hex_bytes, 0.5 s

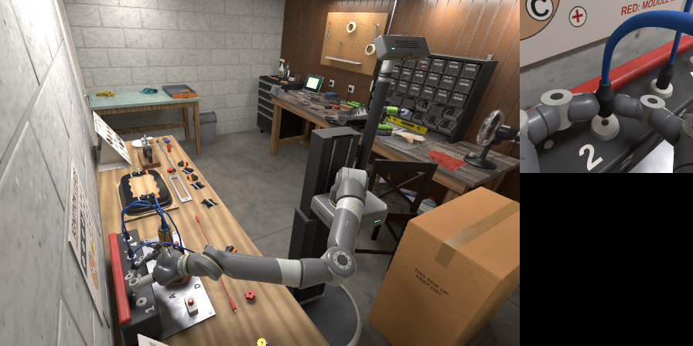R -368 721 601, -95 30 13, 14 3 99, 9, tips 0 -18 157, 30 94 176, 0 14 161, -30 94 176. Base. Camera 867, 3 49 87, 100 -5 0

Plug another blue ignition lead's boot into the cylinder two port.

76380F83D800800800FFF800800800800800800800800800800800800800800800
